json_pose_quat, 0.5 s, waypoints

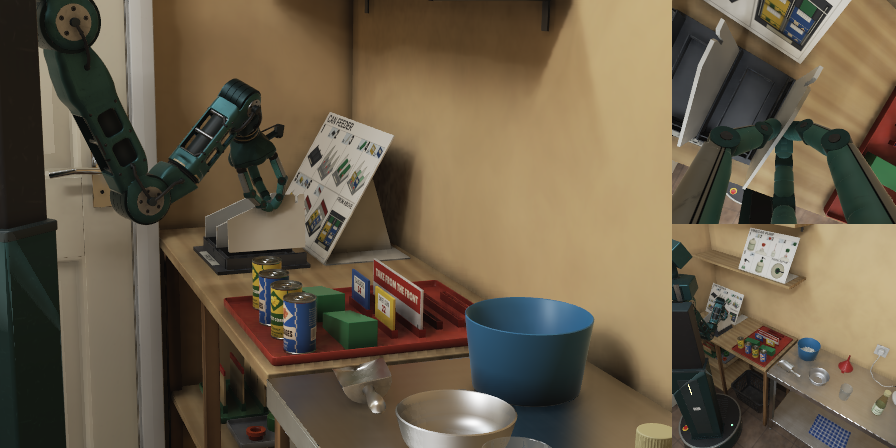R 493 -137 138, 27 -22 -94, -63 -78 0, 1, tips 0 -12 153, 6 3 151, -6 3 152. Base. Camera -1314 -1400 587, 83 51 -22, 52 -85 1
{"arm": {"position": [0.493, -0.137, 0.138], "rotation": [0.059, 0.929, -0.327, 0.165], "gripper": 0.001, "thumb": [0.000, -0.012, 0.153], "index": [0.006, 0.003, 0.151], "middle": [-0.006, 0.003, 0.152]}, "base": [0.000, 0.000, 0.000]}

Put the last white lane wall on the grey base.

{"arm": {"position": [0.492, -0.139, 0.127], "rotation": [0.025, 0.928, -0.325, 0.179], "gripper": 0.000, "thumb": [0.000, 0.003, 0.145], "index": [-0.009, -0.005, 0.141], "middle": [0.009, -0.006, 0.141]}}
